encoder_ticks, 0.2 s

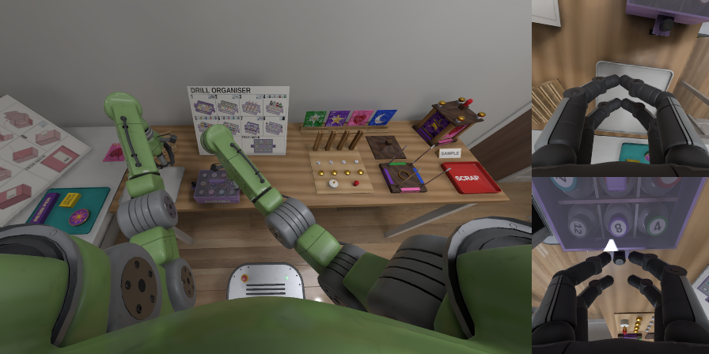R joints -41 12 56 39 99 158 148, 465 75 62, 0 -25 -97, 100 0 0, 22, tips 18 -19 147, 18 19 147, -18 18 146, -18 -18 146. L joints 23 4 78 31 60 -148 43, 524 386 119, 1 0 -100, -99 -11 -1, 0, tips 19 5 145, 18 -8 146, -18 -5 146, -18 8 146. Torso joints 655. Base. Camera 102 1 687, 52 -1 -85, -2 -100 0
1581,2188,2689,2489,3178,3845,3730,22,18,-19,147,18,19,147,-18,18,146,-18,-18,146,2310,2093,2936,2401,2733,368,2540,0,19,5,145,18,-8,146,-18,-5,146,-18,8,146,655,0,0,2048

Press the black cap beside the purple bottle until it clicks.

1581,2185,2723,2466,3160,3863,3712,22,18,-19,147,18,18,147,-18,19,146,-18,-19,147,2311,2093,2936,2401,2734,368,2540,0,19,3,145,18,-5,145,-18,-1,144,-18,5,145,655,0,0,2048
